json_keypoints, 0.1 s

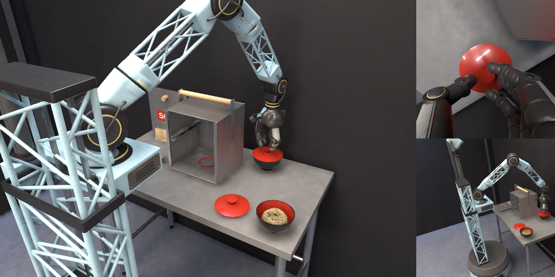R 721 -265 865, 2 3 -100, 64 76 4, 40, tips 0 -29 176, 30 11 176, 0 34 179, -30 11 176. Base. Camera -493 -704 1561, 75 47 -46, 52 -86 -2
{"arm": {"points": [718.6, -268.5, 984.8, 702.0, -287.8, 863.8, 740.3, -242.3, 866.0], "thumb": [0.0, -29.3, 175.9], "index": [30.3, 10.9, 176.2], "middle": [0.0, 33.5, 178.6], "ring": [-30.3, 11.1, 176.4]}, "base": [0.0, 0.0, 0.000]}

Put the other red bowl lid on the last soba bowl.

{"arm": {"points": [719.8, -267.7, 1012.7, 697.0, -294.4, 891.3, 747.8, -234.0, 894.2], "thumb": [0.0, -41.3, 175.9], "index": [30.3, 30.9, 178.2], "middle": [0.0, 43.5, 178.6], "ring": [-30.3, 31.1, 178.4]}}
